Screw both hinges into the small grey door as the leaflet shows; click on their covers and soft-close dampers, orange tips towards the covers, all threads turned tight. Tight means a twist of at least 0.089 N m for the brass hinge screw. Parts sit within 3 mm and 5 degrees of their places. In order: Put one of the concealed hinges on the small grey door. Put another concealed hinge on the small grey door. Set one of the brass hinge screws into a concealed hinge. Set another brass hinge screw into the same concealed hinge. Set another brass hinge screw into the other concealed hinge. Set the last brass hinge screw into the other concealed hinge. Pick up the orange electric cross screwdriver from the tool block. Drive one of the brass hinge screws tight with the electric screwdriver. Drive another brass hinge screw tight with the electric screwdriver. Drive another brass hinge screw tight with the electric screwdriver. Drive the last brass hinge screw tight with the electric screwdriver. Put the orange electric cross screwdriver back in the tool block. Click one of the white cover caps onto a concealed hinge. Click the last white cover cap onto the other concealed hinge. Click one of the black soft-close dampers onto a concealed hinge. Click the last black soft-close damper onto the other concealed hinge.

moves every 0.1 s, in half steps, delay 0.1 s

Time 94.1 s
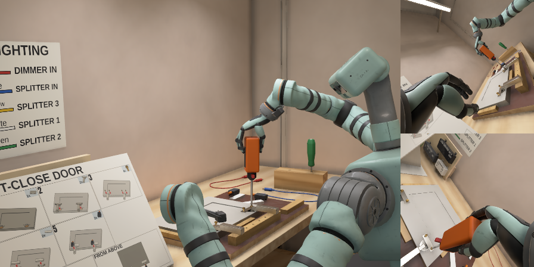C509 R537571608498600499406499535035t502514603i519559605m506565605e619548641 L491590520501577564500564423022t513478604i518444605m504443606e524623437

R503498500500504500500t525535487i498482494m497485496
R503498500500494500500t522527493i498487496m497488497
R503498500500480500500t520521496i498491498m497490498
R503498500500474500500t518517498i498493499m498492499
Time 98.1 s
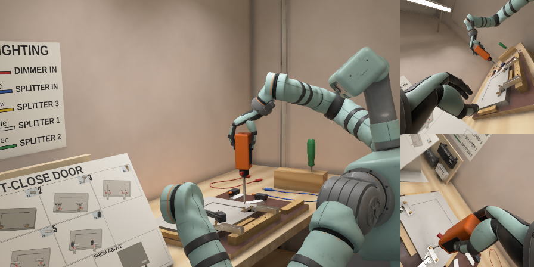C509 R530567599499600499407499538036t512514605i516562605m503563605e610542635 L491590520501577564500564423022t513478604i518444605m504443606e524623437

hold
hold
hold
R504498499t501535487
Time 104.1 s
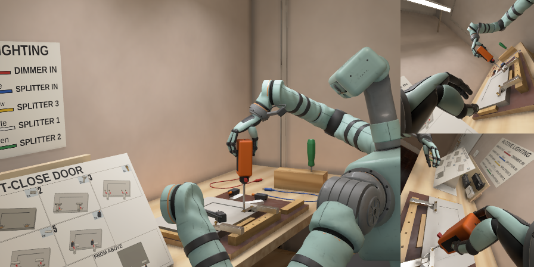C509 R530571598499600496402498482038t516512605i517563605m503562605e612556640 L491590520501577564500564423022t513478604i518444605m504443606e524623437

Rt499527493i500484496m500492498
Rt501537487i499477493m500488496
Ri499476493m501487496
hold
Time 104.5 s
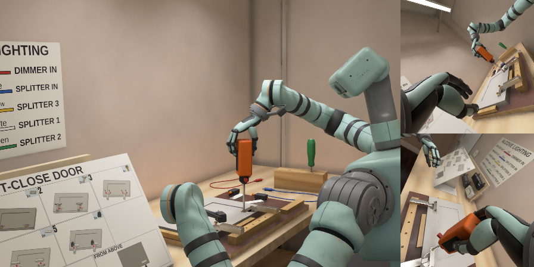C509 R530571598499600496402498482036t514514604i516563605m503562605e612556640 L491590520501577564500564423022t513478604i518444605m504443606e524623437

hold
Rt501535488
R503492500
R502482499
R496474491500504500500
R488472476500512500500
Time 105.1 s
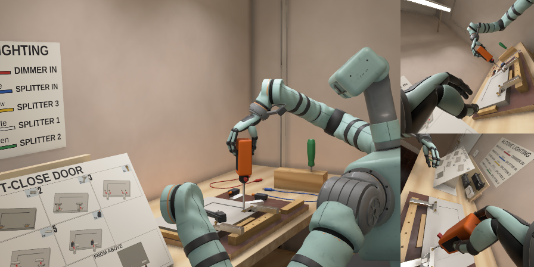C509 R530570598499600496402499482036t514514605i516563605m503563605e611555640 L491590520501577564500564423022t513478604i518444605m504443606e524623437

R475478461500522500500
R464486449501528502500
R458492439501534502500
R454494434500536500500
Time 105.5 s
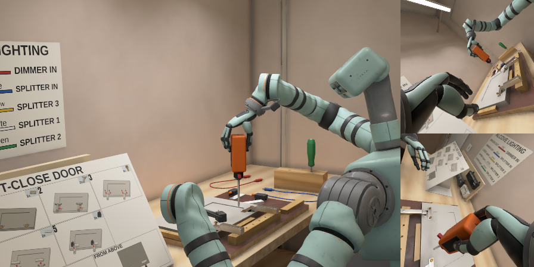C509 R524567591499600497400499496036t514514605i516563605m503563605e604548634 L491590520501577564500564423022t513478604i518444605m504443606e524623437

R457494435500536500500
R461494442500534503500t501535487i501476492
R467494450500528503500
R473494458501524502500
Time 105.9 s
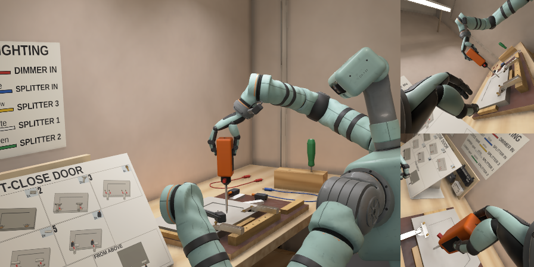C509 R513567576499600497403499526036t513514604i518562605m503563606e590538619 L491590520501577564500564423022t513478604i518444605m504443606e524623437

R479494466501518502500
R486494476500514500500
R492496486498510501500
R498496494
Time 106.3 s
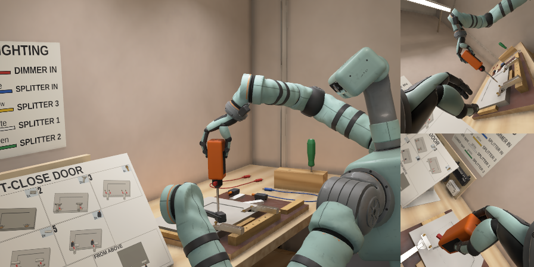C509 R508566569499600497408500538036t511514604i519562605m504563606e585535611 L491590520501577564500564423022t513478604i518444605m504443606e524623437

R503494498501500502500
hold
hold
Rt505536487i498477493m500486495
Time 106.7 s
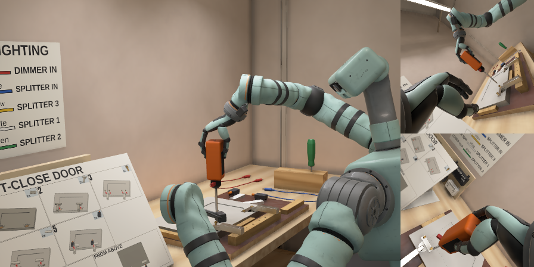C509 R507566568498600498408499539036t511514604i519562605m504563606e585535611 L491590520501577564500564423022t513478604i518444605m504443606e524623437

hold
R503500500498500501500
R503506500497500502500
hold
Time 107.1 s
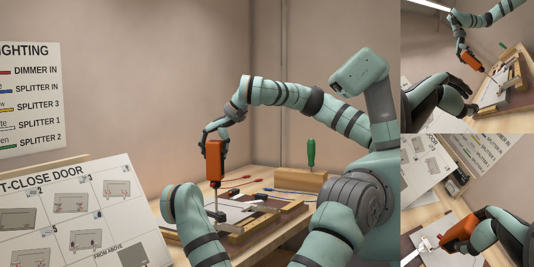C509 R507568568497600497408499539036t512514604i517562605m503563605e585535612 L491590520501577564500564423022t513478604i518444605m504443606e524623437

hold
hold
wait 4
R506490501498498501500
R506484501497496502500
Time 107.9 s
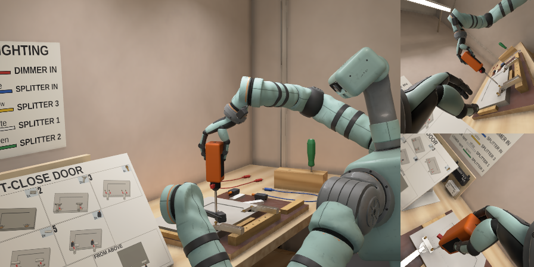C509 R507568568497600496408499539036t512514604i517562605m503563605e585536612 L491590520501577564500564423022t513478604i518444605m504443606e524623437

R504486502
hold
hold
Rt505536487
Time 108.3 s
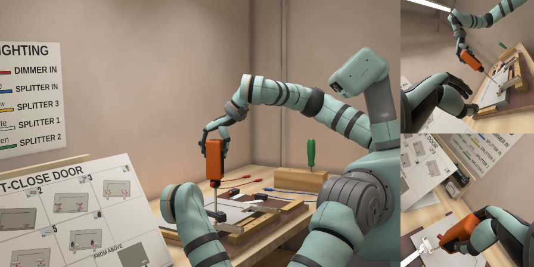C509 R507566569496600495407499537036t512514604i517562605m503563605e585536613 L491590520501577564500564423022t513478604i518444605m504443606e524623437

R504496499
R504500499
R503506498
R503508498
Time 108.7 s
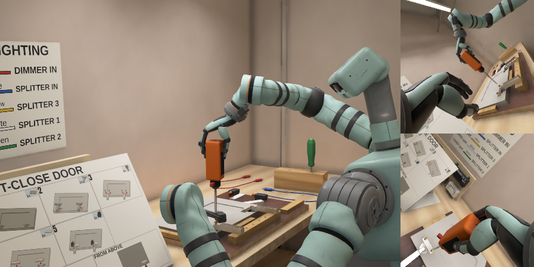C509 R507567568496600495407499537036t513514605i517562605m503563605e585536613 L491590520501577564500564423022t513478604i518444605m504443606e524623437

R503508498
R504508499
R504508499
R503510500
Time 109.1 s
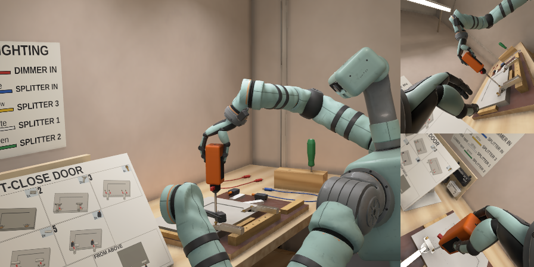C509 R507569568496600495407498537036t513514604i517562605m503562605e585537613 L491590520501577564500564423022t513478604i518444605m504443606e524623437

hold
hold
hold
hold
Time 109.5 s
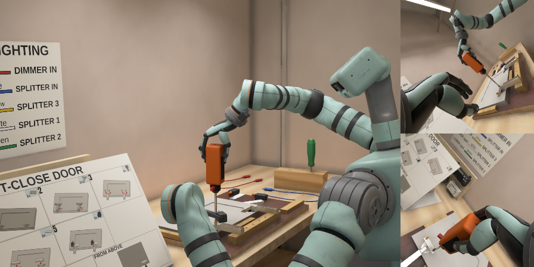C509 R507570568496600495407498537036t513514604i517562605m503562605e585537613 L491590520501577564500564423022t513478604i518444605m504443606e524623437

R503508500
hold
hold
hold
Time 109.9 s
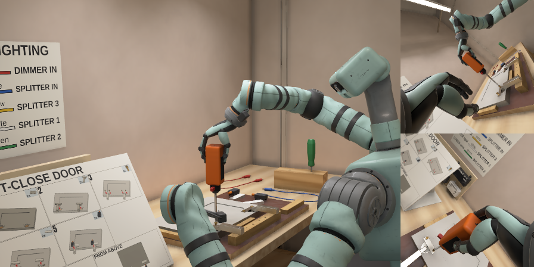C509 R507570568496600495407498537036t513514604i517562605m503562605e585538613 L491590520501577564500564423022t513478604i518444605m504443606e524623437

hold
R503506500
R503506500
R503508500
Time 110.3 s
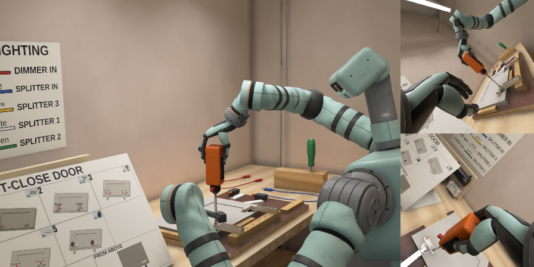C509 R507570568496600495407498537036t513514604i517562605m503562605e585538613 L491590520501577564500564423022t513478604i518444605m504443606e524623437

hold
hold
R503506500500502500500t502536487m500487496
R503506500
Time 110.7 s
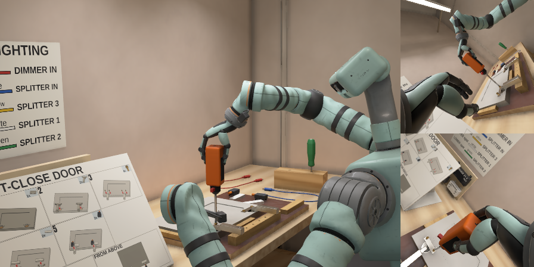C509 R507571568496600495407498537036t513514604i517562605m503562605e584538613 L491590520501577564500564423022t513478604i518444605m504443606e524623437

hold
R503508500
hold
hold
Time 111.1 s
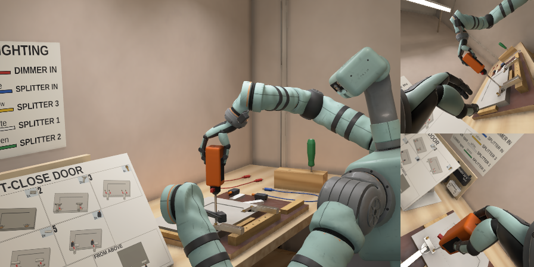C509 R507571568496600495408498538036t513514604i517562605m503562605e584538613 L491590520501577564500564423022t513478604i518444605m504443606e524623437

R501508502
hold
R504508502499502498500
R504508502
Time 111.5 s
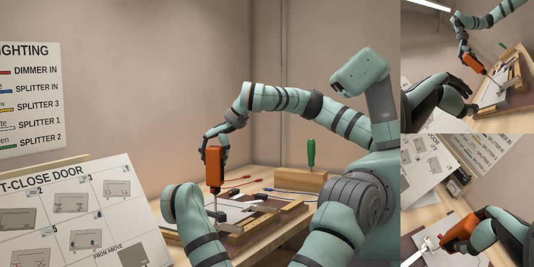C509 R507571568496600495408498538036t513514604i517562605m503562605e584538613 L491590520501577564500564423022t513478604i518444605m504443606e524623437

R503508500
hold
R503508500
hold
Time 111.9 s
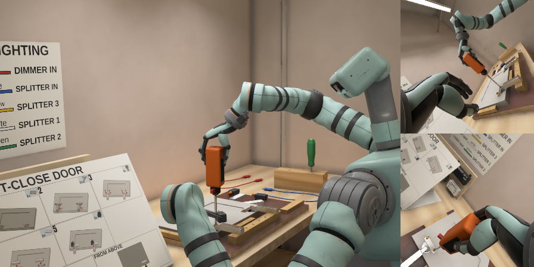C509 R507571568496600495408498539036t513514604i517562605m503562605e584538613 L491590520501577564500564423022t513478604i518444605m504443606e524623437

R503508500500502500500
hold
hold
hold
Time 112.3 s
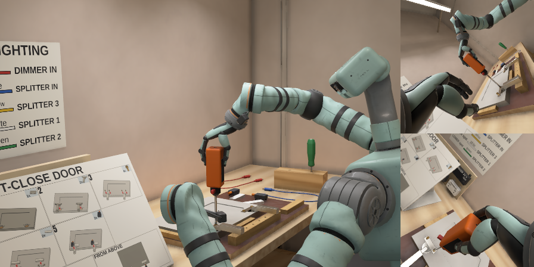C509 R507572568496600495408498539036t509514604i517562605m503563605e584538613 L491590520501577564500564423022t513478604i518444605m504443606e524623437

R502508503
Rt511535488i500478493m500484495
Rt516535488
Rt521535489i498481494m499482495
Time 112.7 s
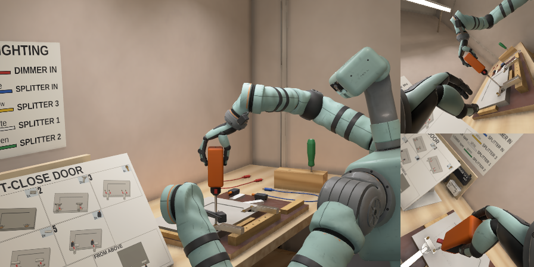C509 R507572567496600495408498538034t498516602i519558605m505565605e584538613 L491590520501576564500564424022t513478604i518444605m504443606e524623437

R503508505t525535488i497483494
Rt527536488m497481494
R502508503500506497500t528536487
R503496500500500500500t530537487
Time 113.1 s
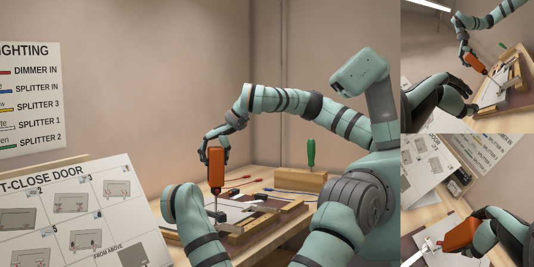C509 R507572567495600495407498537033t496516602i519558605m506565605e584538614 L491590520501576564500564424022t513478604i518444605m504443606e524623437

hold
hold
R503498500
hold
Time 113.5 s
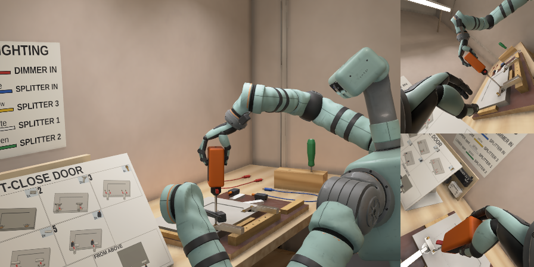C509 R507572568495600495406497535035t500515603i519558605m505565605e585539614 L491590520501577564500564423022t513478604i518444605m504443606e524623437

R503498500500502500500t526534489i497485495m497485496
R503496500500488500500t524526494i497489497m497488497
R503496500500474500500t522521497i498492498m498490498
R504496502500470500500t519517498i499494499m499492498
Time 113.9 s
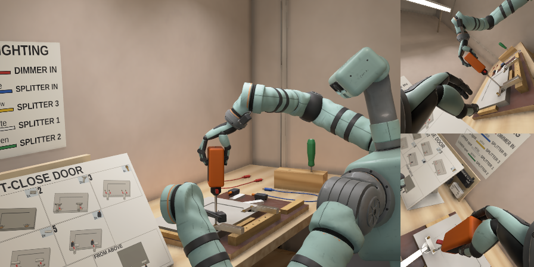C509 R507572568496600494403497526036t502514603i518560605m503565605e585542616 L491590520501577564500564423022t513478604i518444605m504443606e524623437

R503498500500470500500t516514499i499495499m500493499
R503498498500468500500t512513499i499496499m500494499
R504498499500466500500t510511499
R503498500498466501500t507510499i500495499m500495499
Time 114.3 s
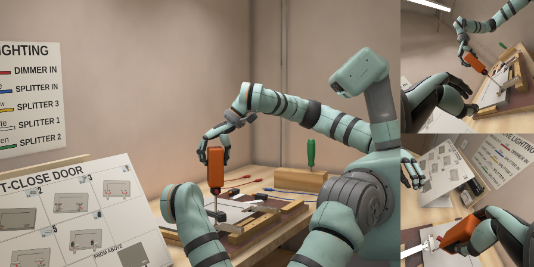C509 R507571568498600494400498503038t510513604i517562605m503564606e585546619 L491590520501577564500564423022t513478604i518444605m504443606e524623437

R504498502498472501500i500495499
R504498502500484500500t503509499
Rt500509499m500497499
Rt499508499
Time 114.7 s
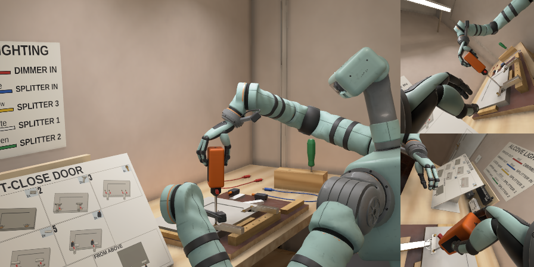C509 R507572568499600493402497482038t516512605i517563605m503562605e585551621 L491590520501577564500564423022t513478604i518444605m504443606e524623437

hold
Rt499514498i500492499m500496499
Rt499525494i500485497m501492498
Rt501536488i500477493m501488496
Rt501537487i500476493m501487496
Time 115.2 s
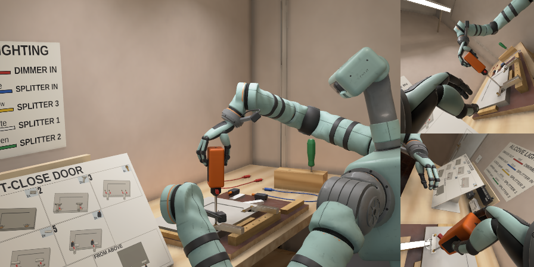C509 R507572568499600493402498482037t515513605i517563605m503562605e585551621 L491590520501577564500564423022t513478604i518444605m504443606e524623437

hold
hold
hold
R502484499500504500500
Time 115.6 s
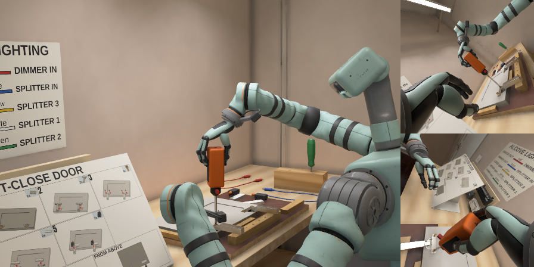C509 R507572568499600493402498482036t514514605i519562605m503563605e585551621 L491590520501577564500564423022t513478604i518444605m504443606e524623437

R499472496500508500500
R494470487500520500500
R491478480500534500500
R486486476500544500500
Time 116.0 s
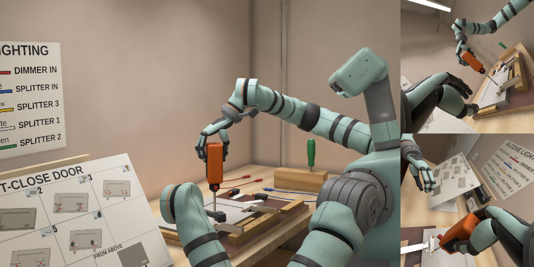C509 R506568566499600493400498494036t513514605i519562605m503563605e583544616 L491590520501577564500564423022t513478604i518444605m504443606e524623437

R484490474500548500500
R486492476500544500500
R488494479501538502500
R492494486501528502500
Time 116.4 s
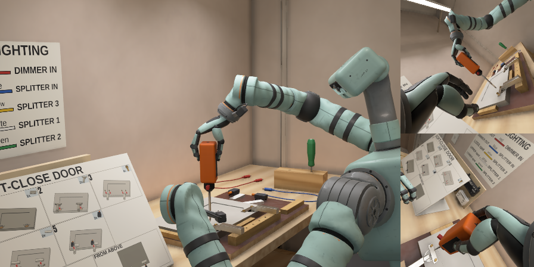C509 R501567561497600494404499527036t513514605i519562605m504563605e580536605 L491590520501577564500564423022t513478604i518444605m504443606e524623437

R497494492500520500500
R499494496500510500500
hold
R504496499
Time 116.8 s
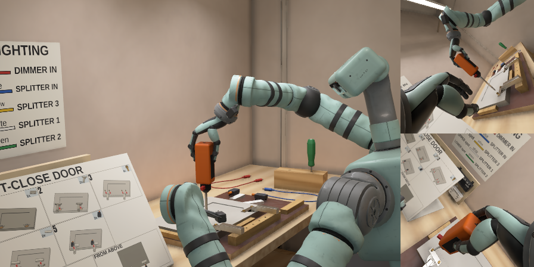C509 R500566559497600495408499539036t513514605i519562605m504563605e579534602 L491590520501577564500564423022t513478604i518444605m504443606e524623437

hold
hold
R506500501498500501500
R506506501497500502500
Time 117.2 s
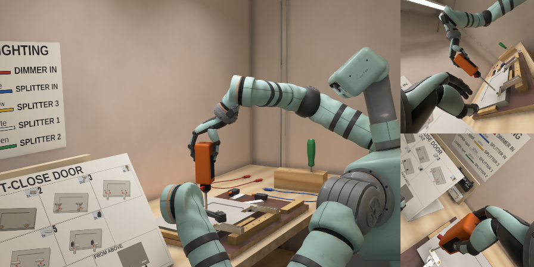C509 R500567559496600495408499539036t513514605i519562605m504563605e579534602 L491590520501577564500564423022t513478604i518444605m504443606e524623437

R506504501
R506498501498500501500
hold
hold
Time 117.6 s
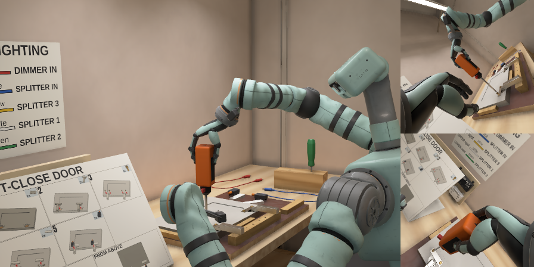C509 R500568559495600493408498539036t513514605i519562605m504563605e579535603 L491590520501577564500564423022t513478604i518444605m504443606e524623437

R502498499
R499504498
R500508500
R502508499
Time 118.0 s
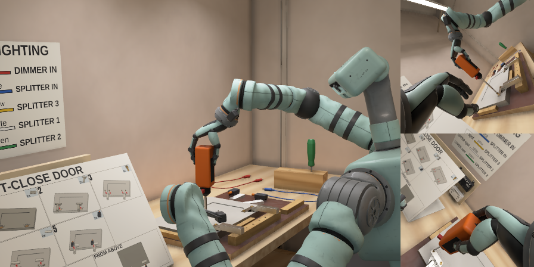C509 R500569559495600493408498539036t513514605i519562605m504563605e579536603 L491590520501577564500564423022t513478604i518444605m504443606e524623437

R503508498
R504510499
R503508500
hold
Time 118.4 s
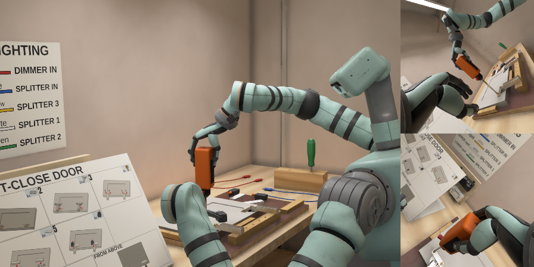C509 R500570558495600493408498539036t513514604i519562605m504563605e579537603 L491590520501577564500564423022t513478604i518444605m504443606e524623437

hold
hold
R503508500
hold
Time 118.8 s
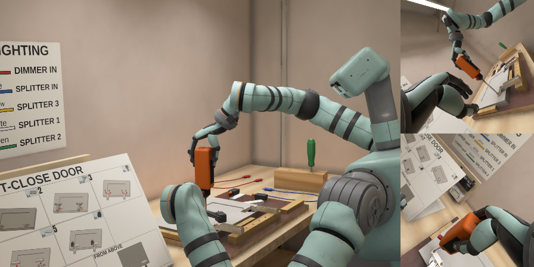C509 R500570558495600493408498539036t513514604i519562605m504563605e578537603 L491590520501577564500564423022t513478604i518444605m504443606e524623437

hold
hold
hold
hold
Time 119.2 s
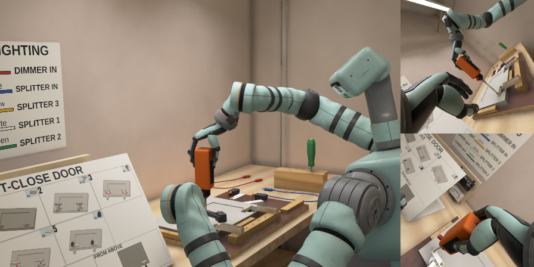C509 R500571558495600493408498539036t513514604i519562605m504563605e578537603 L491590520501577564500564423022t513478604i518444605m504443606e524623437

hold
R504506499
Rt504536487i498476492
R502506499
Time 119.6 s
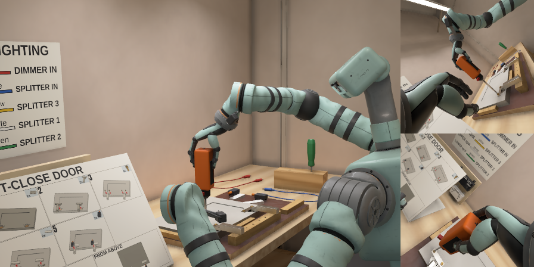C509 R500571558495600493408498539036t513514604i519562605m504563605e578537604 L491590520501577564500564423022t513478604i518444605m504443606e524623437

hold
R503506500
R503508500
R503508500500502500500
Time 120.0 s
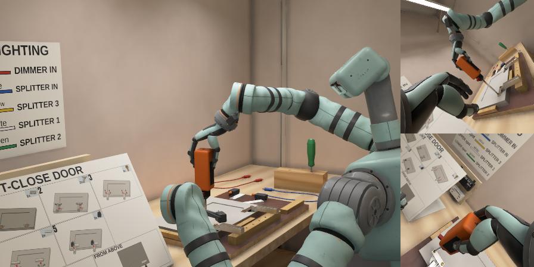C509 R500571558495600493408498539036t513514605i517562605m503562605e578537603 L491590520501577564500564423022t513478604i518444605m504443606e524623437

R503506500
hold
hold
R503506500
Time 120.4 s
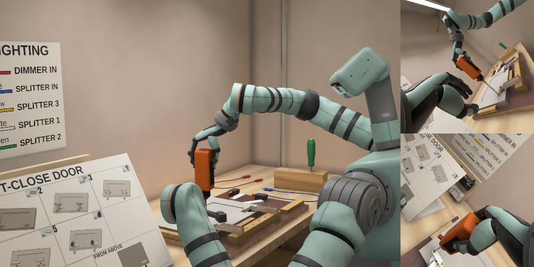C509 R500571558495600493408498540036t514514605i517562605m503562605e578537603 L491590520501577564500564423022t513478604i518444605m504443606e524623437

hold
R503506500
hold
R502506499500502500500
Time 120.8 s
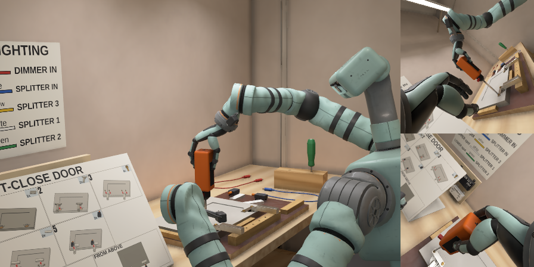C509 R500572558495600493408498540036t514514605i517562605m503562605e578537603 L491590520501577564500564423022t513478604i518444605m504443606e524623437

hold
R503506500
R503508500
hold
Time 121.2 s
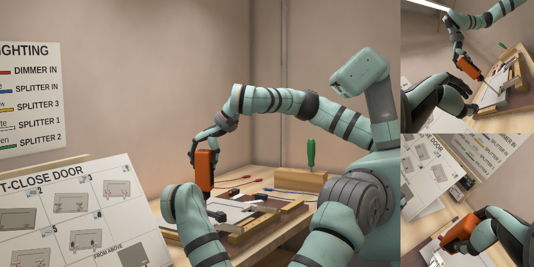C509 R500572558495600493409498540036t511514604i517562605m503563605e578537603 L491590520501577564500564423022t513478604i518444605m504443606e524623437

hold
hold
Rt512535488i499478493m500484495
R504506502500504500500t517535488m499483495
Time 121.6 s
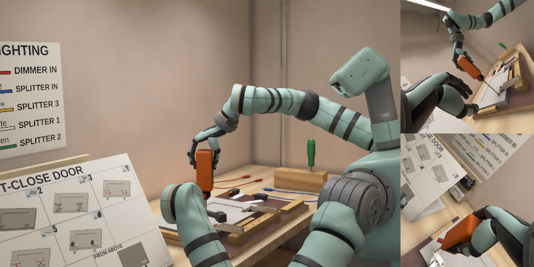C509 R499572558495600493408498539035t500515603i518560605m505565605e578537603 L491590520501577564500564423022t513478604i518444605m504443606e524623437

Rt523535489i498481494m498482495
R504496502500500500500t527536488
Rt529536488
Rt529537487m498481494
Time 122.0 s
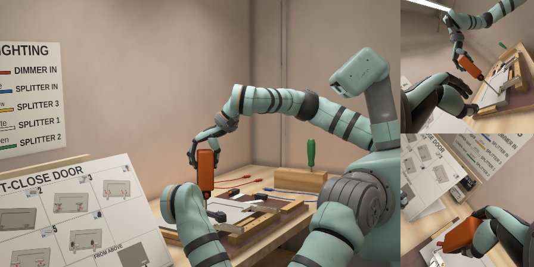C509 R500572558494600493407497538033t496516602i519558605m506565606e578538604 L491590520501577564500564423022t513478604i518444605m504443606e524623437

hold
Rt529537486i498481493
Rm497484495
R503496500500496500500t526529492i498486496m497486496
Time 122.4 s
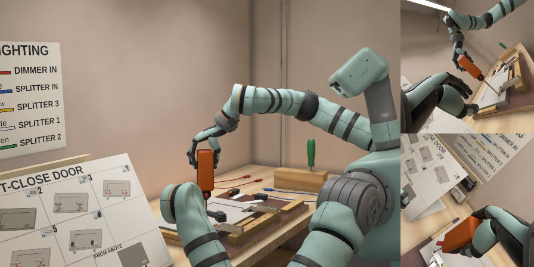C509 R500572558494600493407498537034t499515603i518559605m506565606e578538604 L491590520501577564500564423022t513478604i518444605m504443606e524623437

R503496500500484500500t523523496i498490497m497488497
R503496500500478500500t521518498i498493499m498490498
R503498500500474500500t518515499i499495499m498492498
R503498498500474500500t515513499i499496499m499493498
